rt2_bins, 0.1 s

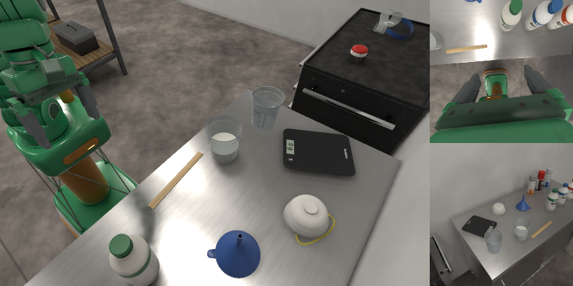R 567 -14 1236, 15 -12 -98, 12 -98 14, 94. Camera 996 -89 1575, -42 48 -77, 77 63 -2

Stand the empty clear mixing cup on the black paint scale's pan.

0 128 128 128 128 128 128 109
